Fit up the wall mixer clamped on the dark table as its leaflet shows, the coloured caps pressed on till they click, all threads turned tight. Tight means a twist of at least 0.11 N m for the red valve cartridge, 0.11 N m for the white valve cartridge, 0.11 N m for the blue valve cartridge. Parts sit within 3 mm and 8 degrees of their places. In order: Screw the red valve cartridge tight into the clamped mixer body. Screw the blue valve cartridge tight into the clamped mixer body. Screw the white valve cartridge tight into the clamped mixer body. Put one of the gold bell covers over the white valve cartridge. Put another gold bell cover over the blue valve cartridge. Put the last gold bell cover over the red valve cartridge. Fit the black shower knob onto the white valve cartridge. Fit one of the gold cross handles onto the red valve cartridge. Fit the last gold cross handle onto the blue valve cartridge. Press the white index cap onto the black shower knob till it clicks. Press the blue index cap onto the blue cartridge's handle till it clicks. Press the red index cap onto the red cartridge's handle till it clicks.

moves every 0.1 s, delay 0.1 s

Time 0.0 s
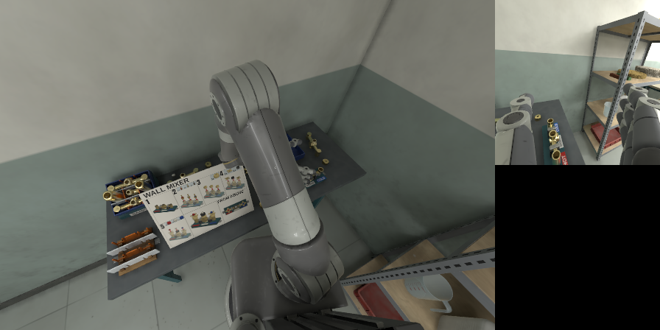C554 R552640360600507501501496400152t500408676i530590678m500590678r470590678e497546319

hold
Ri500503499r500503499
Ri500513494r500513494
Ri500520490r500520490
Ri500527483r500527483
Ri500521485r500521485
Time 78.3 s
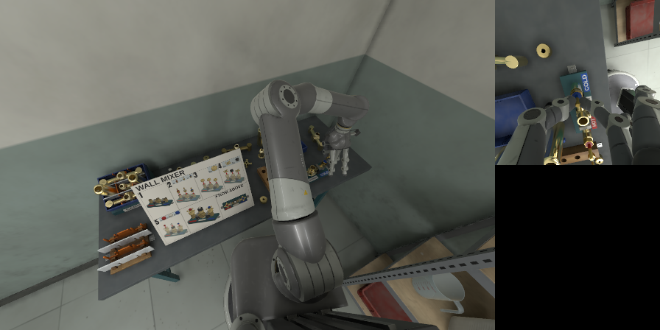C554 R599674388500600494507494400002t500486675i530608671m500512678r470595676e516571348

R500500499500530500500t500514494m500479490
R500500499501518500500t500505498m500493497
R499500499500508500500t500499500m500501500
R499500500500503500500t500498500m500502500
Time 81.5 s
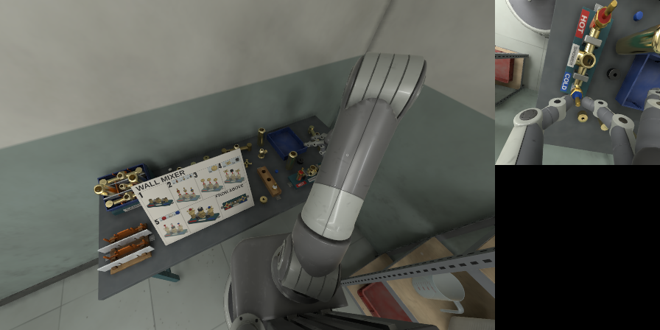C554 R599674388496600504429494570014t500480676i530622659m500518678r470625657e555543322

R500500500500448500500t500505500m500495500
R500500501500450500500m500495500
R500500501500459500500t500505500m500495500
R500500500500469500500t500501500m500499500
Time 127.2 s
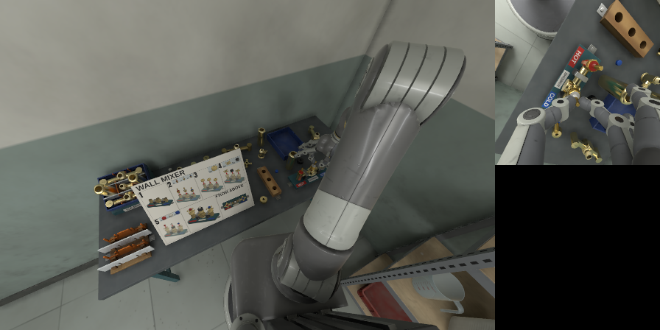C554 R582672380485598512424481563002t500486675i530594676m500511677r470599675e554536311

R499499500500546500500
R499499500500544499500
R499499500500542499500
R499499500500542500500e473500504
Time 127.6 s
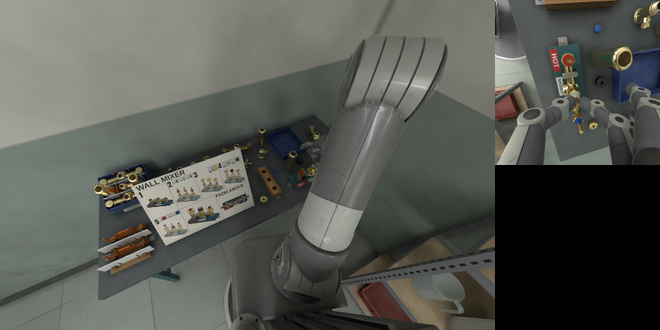C554 R581672380497598518484481597002t500486675i530594677m500511677r470599675e544533310

R499499500500542500500
R499499500500542500500
R499499500500543500500
R499499500500544500500
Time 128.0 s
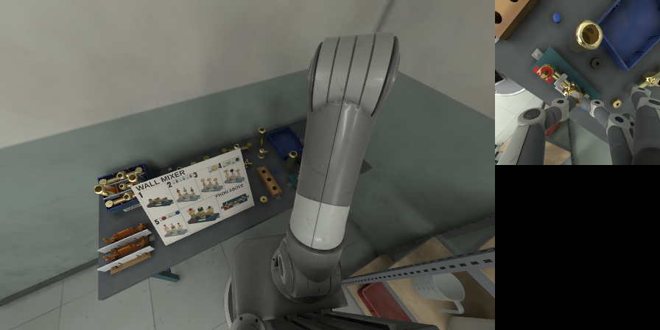C554 R581672380508598517546481587002t500486675i530594677m500512677r470599675e533534313

R499499500499546500500e460515518
R499499500499548500500
R499500500500550499500
R499499500500550499500
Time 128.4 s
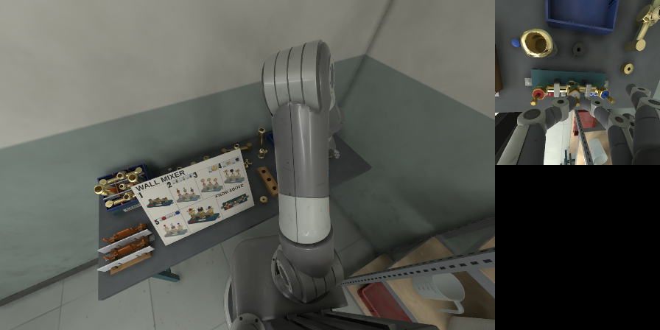C554 R581672380517598507591482536002t500486675i530594677m500512677r470599675e517541321

R499499500499550500500
R500500500499551500500
R500500500500551500500
R500499500500550500500
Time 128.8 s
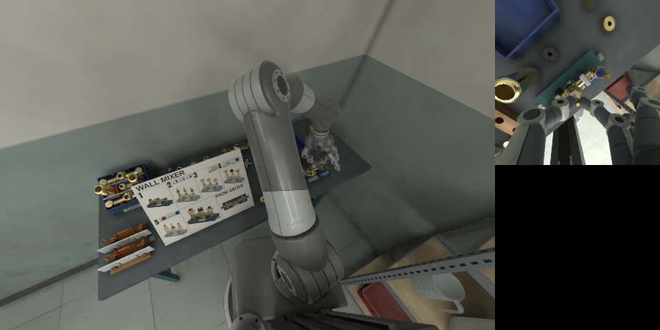C554 R581672381517598492590481462003t500486675i530594677m500512678r470599675e503554331

R500499500500550500500
R500500500500551501500
R500499500500551501500
R500499500499549501500
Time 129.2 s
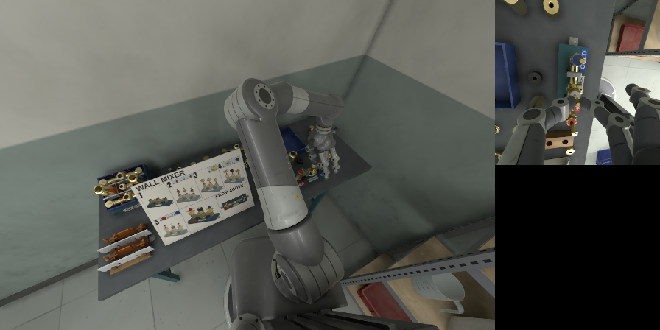C554 R581672381508598483537481409003t500486675i530594677m500512678r470599675e500567341

R500500500500541501500
R499499500500530500500t500513494m500480491
R499499500500518500500t500504498m500493497
R499500500500509501500t500499500m500501500
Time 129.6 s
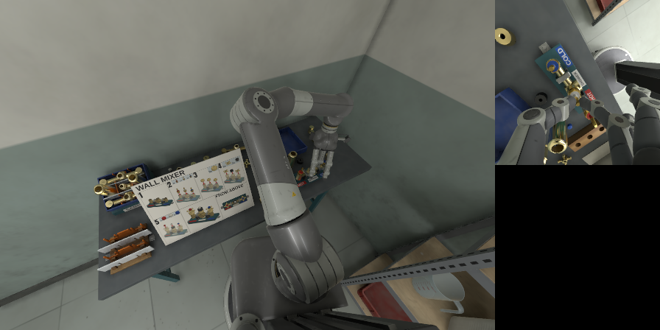C554 R581672381496598481477481405003t500486675i530594677m500512678r470599675e502575347

Rt500498500m500502500
Rt500497500m500503500
Rt500496500m500503500
Rt500487500i500515492m500512500r500512492
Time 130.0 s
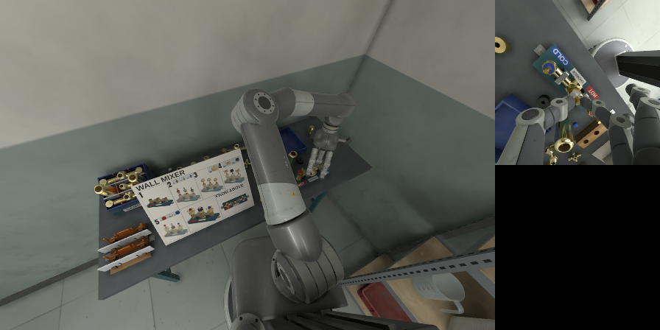C554 R581672381494598482469481407008t500483675i530594677m500515678r470599675e503576347

R501500499500500500500i500519489m500512500r500515491
Ri500519488r500516489
Ri500515489r500514489
R501500499t500498501i500511492r500511491
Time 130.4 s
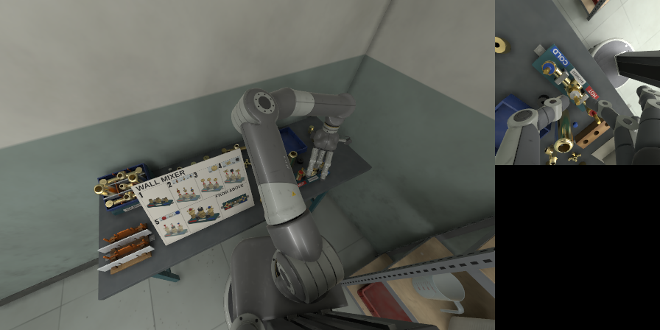C554 R581672381494598482469481407031t500472675i530611667m500526678r470613667e503576347

Ri500508494
Ri500505496r500504497
hold
hold
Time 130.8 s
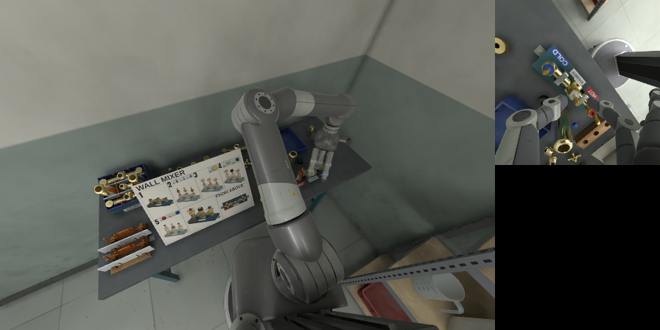C554 R582672381494598482469481407034t500470676i530623658m500528678r470624657e503576347

R500500500500490500500
R499500500500479500500
R498500500500469500500e494490492
R498500500500461500500
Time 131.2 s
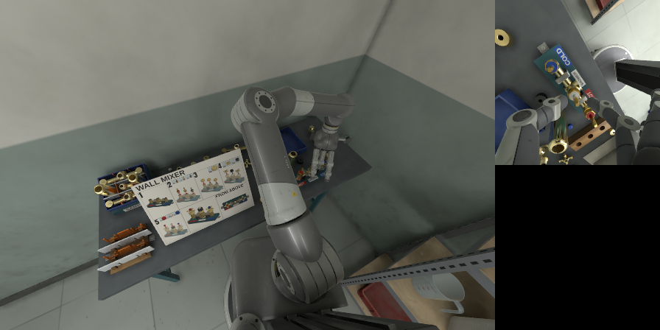C554 R582672381497598481484481403034t500470676i530624657m500528678r470625657e503574346

R499500499500458500500
R499499499501458500500
R499499499500458499500
R499499499500460499500
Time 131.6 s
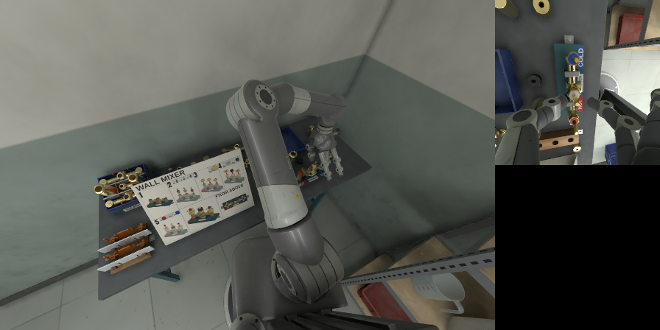C554 R581672380508598483545482412034t500470676i530624657m500528678r470625657e501566340

R498500500500466500500
R499501499500475500500
R501503499502487502500
R501507500503496505500
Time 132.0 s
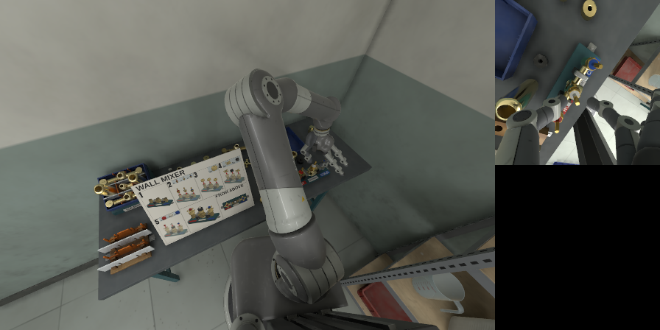C554 R581672380516598489582481446034t500470676i530624657m500528678r470625657e502557334

R502513499504500507500
R502517499506501509500
R501514499505501508500
R501508499504501506500t500505500m500496500
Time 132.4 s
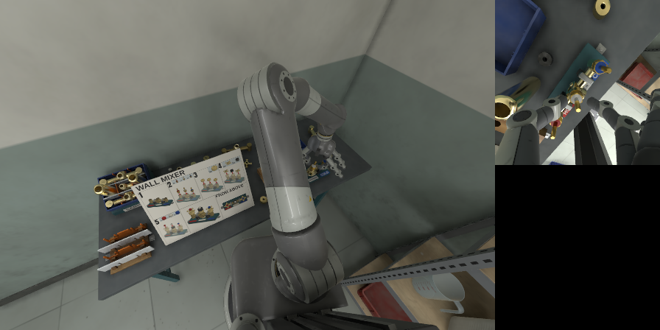C554 R581677380506600496585493449034t500470676i530624657m500528678r470625657e510554334

R500504500t500506500m500495500
R500502500501500501500t500506500m500495500
Rt500506500m500495500
Rt500501500m500495500
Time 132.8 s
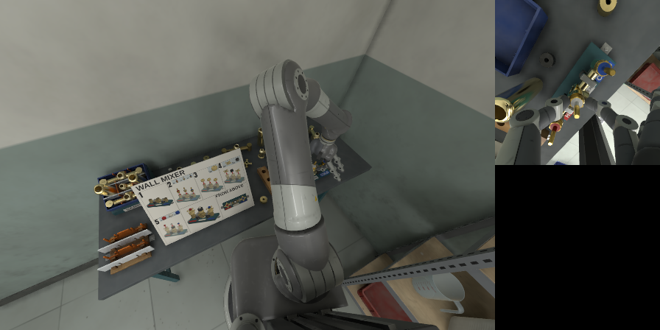C554 R582680380500600500585500448025t500475676i530624657m500523678r470625657e515553335

Rt500502499m500498499
Rt500506498i500498502m500492497r500498501
Ri500495504m500493497r500497502
Rt500507498i500494505m500493498r500497503
Ri500495504r500495504
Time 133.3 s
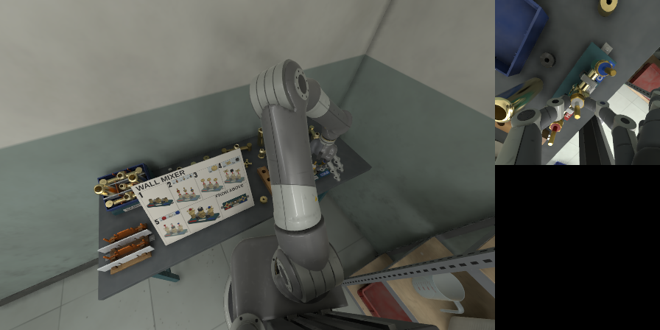C554 R582680380500600500585500448021t500476676i530622659m500521677r470622659e515553335

Ri500496503m500493498r500495504
Rt500507498i500496503m500492498r500495503
Rm500491497r500496503
Rt500508497i500497502m500490497r500497503
Rt500509497i500497502m500489497r500497503
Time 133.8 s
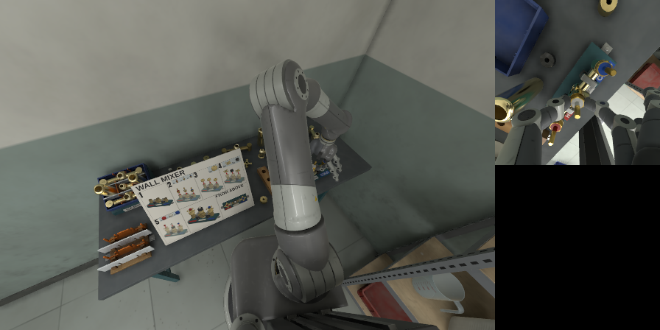C554 R582680380500600500585500448020t500477676i530616664m500520678r470616664e515553335

Rt500510497i500496503m500488496r500496503
Rt500510496m500487495r500499500
Rt500511496i500497502m500486495r500499500
Rt500512496i500497502m500485495r500498501
Ri500497502m500484494r500496503
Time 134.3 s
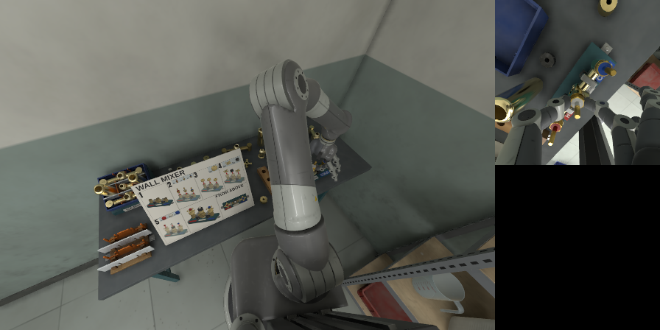C554 R582680380500600500585499448019t500477676i530611668m500520677r470612667e515553335

Rt500513495i500497502m500483494r500495503
Rt500514495i500497502m500482493r500496503
Rt500515494i500497502m500481492r500496502
Ri500496502m500480492r500497502
Rt500516494m500479492r500497502
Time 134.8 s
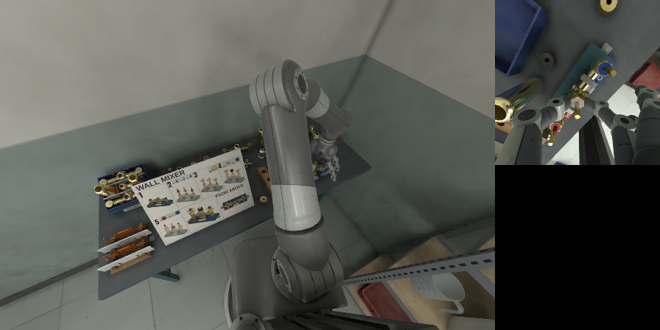C554 R582680380501600500585499448018t500478676i530606671m500519677r470605671e515553335

R500500500t500517493i500497502m500478491r500497501
Ri500497501m500477490r500497501
Rt500518493i500497502m500476490r500497501
R500500500500501501500t500519492i500497502m500475489r500497501
R500500500500507501500i500497502m500474489r500497502
R500500500500513500500t500520492i500497501m500473488r500497502
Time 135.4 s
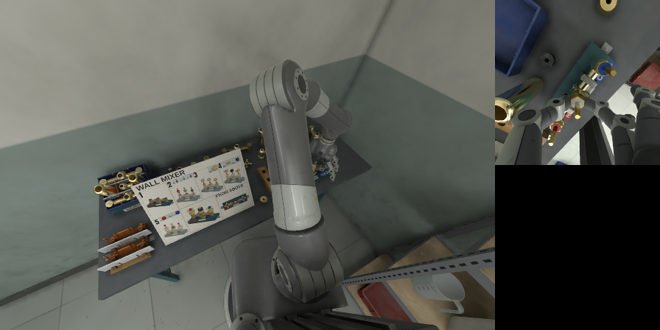C554 R581680380500600500584500446018t500478676i530601674m500519677r470600673e515554335

R500500500501516500500t500521491m500472487r500497502
R500500500501516500500i500497501r500497501
R500500500500516501500
R500500500500516501500i500497501r500498501
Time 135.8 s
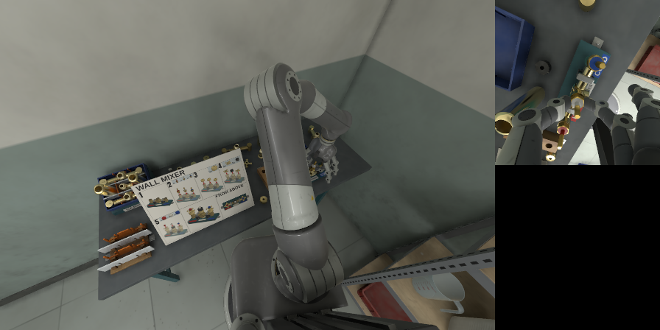C554 R581680380500600500570500428018t500478676i530597675m500519677r470596675e512556336

R500500500500512500500
R500500500500497500500
hold
hold
